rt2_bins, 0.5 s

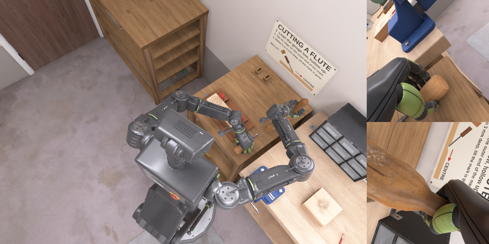R 653 -305 1023, 27 -79 -55, 88 43 -19, 0, tips 14 45 121, 22 48 125, 4 44 122, -12 47 122, -28 49 109. L 387 -153 875, 4 -3 -100, 35 94 -1, 32, tips 16 -22 124, 22 -70 125, 4 -68 125, -13 -64 122, -27 -65 109. Base. Camera -173 -203 2278, 33 26 -91, 59 -81 -2

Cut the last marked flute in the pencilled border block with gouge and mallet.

0 141 122 141 136 145 137 255 129 127 128 128 127 127 128 128 128 128 128 128 128 128 128 121 134 175 125 134 149 210 128 128 128 128 128 128 128 128 128 128 129 127 128 128 128 128 128 128
